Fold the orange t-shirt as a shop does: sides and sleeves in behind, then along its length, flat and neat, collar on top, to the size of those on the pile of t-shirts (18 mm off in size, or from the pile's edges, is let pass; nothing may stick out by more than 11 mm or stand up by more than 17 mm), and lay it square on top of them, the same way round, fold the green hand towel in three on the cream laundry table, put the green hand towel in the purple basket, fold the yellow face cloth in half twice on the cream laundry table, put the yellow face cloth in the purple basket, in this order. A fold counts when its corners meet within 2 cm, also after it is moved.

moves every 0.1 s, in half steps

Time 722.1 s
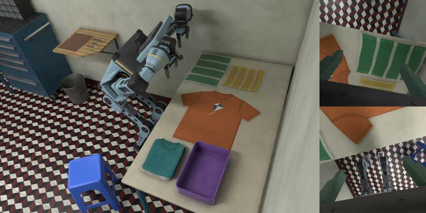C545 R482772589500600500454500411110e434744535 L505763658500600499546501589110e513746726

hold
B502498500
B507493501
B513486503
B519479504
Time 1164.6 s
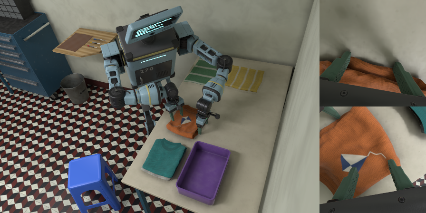C545 R484816528508599491420501440058e404754522 L523839522496600504448501415082e564764583

R508506452495470497500
R511508454495470497497
R515508457495470497500
R520512460495470497500
R523522468497476496500
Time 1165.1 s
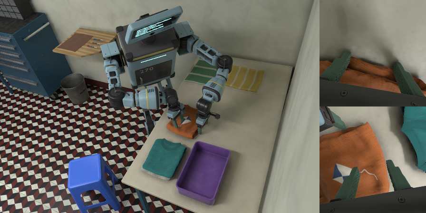C545 R488818516514599490440500420052e403755522 L523839522496600504448501415082e564764583

R524530474497484496500
R523530480497488496500
R518526487497492496497
R509514492
R504504497
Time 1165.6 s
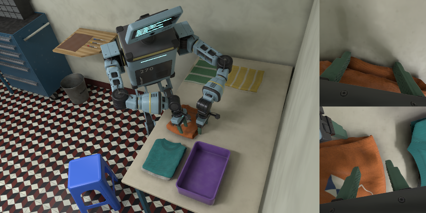C545 R493825511518598490448500414049e407759523 L523839522496600504448501415082e564764583

hold
hold
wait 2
R500506500
R500512500
R500520500
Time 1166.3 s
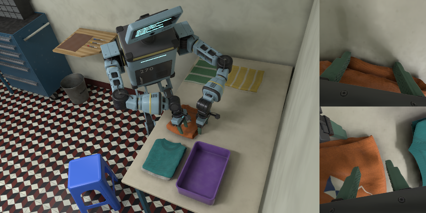C545 R493826511518598490448500414049e407759523 L523839522496600504448501415082e564764583

R500524500
R500526498
R502528498
R502528500
R500526500
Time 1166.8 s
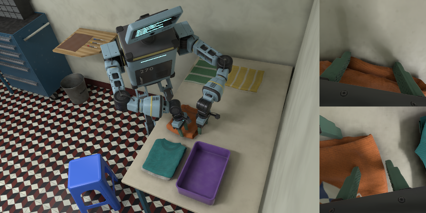C545 R493834511518598490448500414049e408763524 L523839522496600504448501415082e564764583

R500520498
R500514498
R500508500
hold
hold
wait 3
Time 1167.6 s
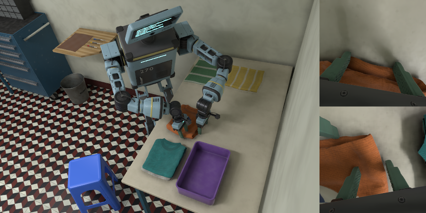C545 R493836511518598489448500414049e408765524 L523839522496600504448501415082e564764583

R500500498500498500495
R500500498500498500488
R499500496
R499500496500502500493
R497500496
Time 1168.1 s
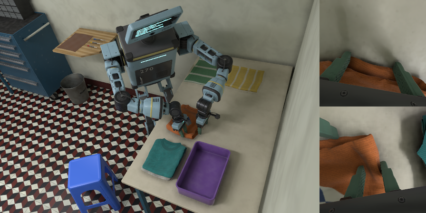C545 R493836511518598490448500414030e408765524 L523839522496600504448501415082e564764583

R497500496500500500492
R499500496
R499500496500500500493
R499502496
R497502496500500500495
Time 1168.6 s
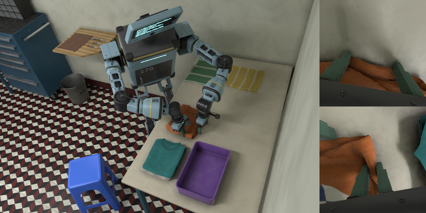C545 R492836510518598490449500414011e407765524 L523839522496600504448501415082e564764583

hold
R500500498
R500500498500500500495
R500502498500500500495
hold
hold
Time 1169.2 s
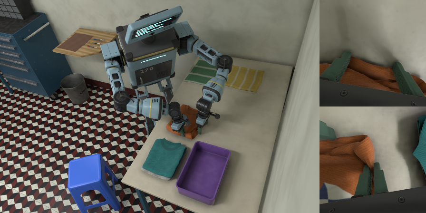C545 R492836509518598490449500414006e407765524 L523839522496600503448501415082e564764583

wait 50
R500500498
R499500496504500497500
R499498492508498497500
R499498492507498495500
R500496490509500492500
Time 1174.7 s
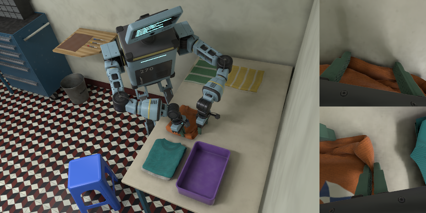C545 R492835508521598495450506414006e406765524 L523839522496600504448501415082e564764583

R500498490511500492500
R500500488511498494500
R500500490511498494500
R500500490511498492500
R500502488511498492500
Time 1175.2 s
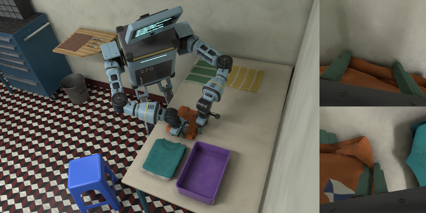C545 R492835505528596505452519415006e404768524 L523839522496600503448501415082e564764583

R498502488511498494500
R499504492509500494500
R501504494507500495500
R499504494506500497500
hold
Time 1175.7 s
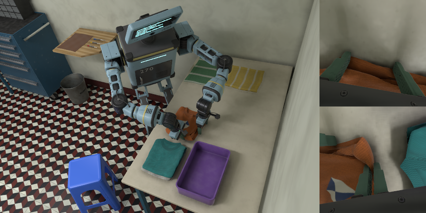C545 R492836503532594513453527416006e403770525 L523839522496600503448501415082e564764583

hold
R502500500500500500500
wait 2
R500502498
R500502498500500500512
R497500494
R497496492
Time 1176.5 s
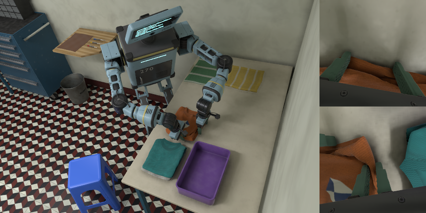C545 R492836503532594513453527416018e404770525 L523839522496600503448501415082e564764583

R497496494
R500498498500500500504 L502504500
R500496498 L500502500
R500490498 L500496500498500500497
R498482498 L502484502
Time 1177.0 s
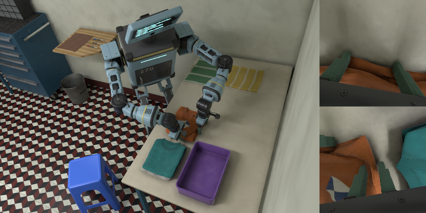C545 R491834502532594513453527416022e403769524 L523839522496600503448501415079e564763583

R498478500498500502505 L505472503498500502496
R496470503497500505500 L505456505500500502500
R493464505497500505503 L508446509502500502495
R491464508497500505500 L508448511e518468513
R490470512497500505500 L509460517500500502496
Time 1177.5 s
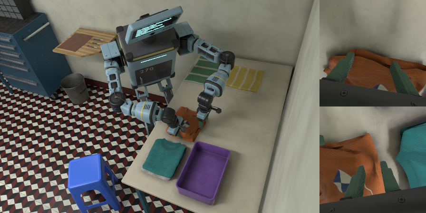C545 R490826503529595510452524415030e401764523 L525827524495600503448500415070e568757586

R490476524495500507500 L509474519
R487482534493500507505 L509482521500500502497
R488488549493500507500 L508488525
R490490562495502507500 L508490527500500502496
R492492572495502509500 L507492529
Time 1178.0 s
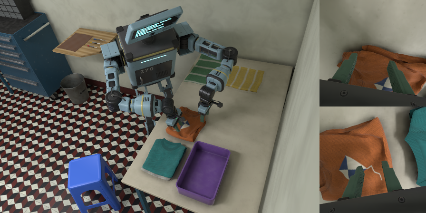C545 R487821514523597505450516415035e397760521 L527822530493600503448499415059e573755591

R492492576493500509504 L505494530500500502497
R496494576493500509500e508480499 L505496528
R500496575495500507500 L503498528500500502497
R503498568495500507500 L502500524
R506502564495500507500 L499500520
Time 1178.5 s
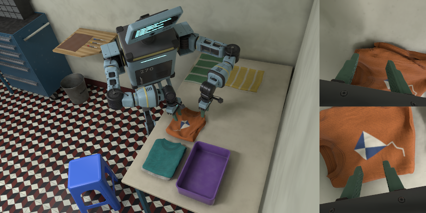C545 R486819534516599499449507414039e401756521 L528821537491600503448498415053e577754597

R508504562495500507500 L499502518
R510504561497500505503 L499504518498500502495
R512506561497500505500 L497504519
R512508561497500505500 L495504519498498502497
R514510563495500505500 L493508517
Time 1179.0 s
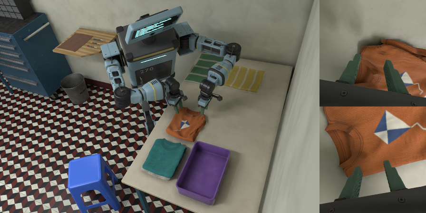C545 R488821549511599495449501414042e411756524 L527821542490600502448497415045e579755601

R516512560495500505500 L495510517500500502500
R517512556497500505500 L494510515
R516512550497500505500 L494508511498500502497
R515512540 L493508509
R511508529498500502500 L495506507
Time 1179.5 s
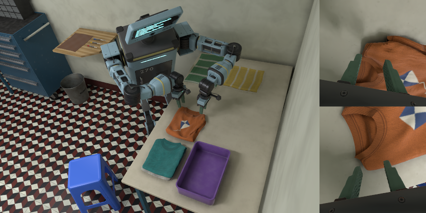C545 R492824566507599491449495414042e424758529 L526824546488599501449495414042e580756604

R507504515 L496504503
hold
hold
hold
R500504500 L500504502
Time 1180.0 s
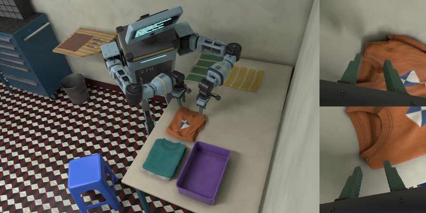C545 R493824568507599490449495414042e426758530 L525824546488599501449495414042e580757604

R500510500500500502500 L500510502
R500516500 L499516504498500498500
R500518502500502502500 L499518504
R498522502500502502500 L499520504e500502500
R498524502500502502497 L498524502498502498500
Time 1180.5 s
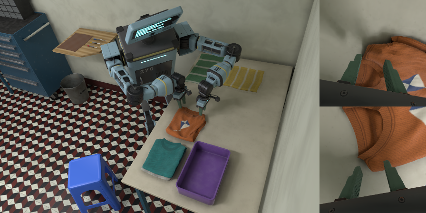C545 R493829568504599490448494415042e427760531 L525829548489599500448494415042e580758604

R498526500501502504497 L498524500496502499500
R500524500 L498526502
R500524500 L500524502498500498500
R500526500500500502500 L500524500
R500524500 L500524500
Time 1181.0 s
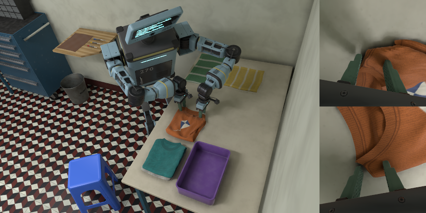C545 R493836568502600491448493415039e428764532 L525836548490600498448493415042e580761604

R500520500 L500522500
R500516500 L500516500
R500510500 L500512500
R500506500
hold
hold
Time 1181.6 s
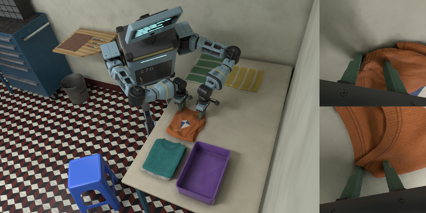C545 R493839568502600490448493415039e428766533 L525838548490599497448492415042e579763604

R500504500500500500497 L500506500500500500494
R498504498498500500492 L500506500500500500489
R498504498498500500500 L500506500500500500500
R500504498498500500494 L500506500500500500494
R500506498498500502500 L500506500500500502500
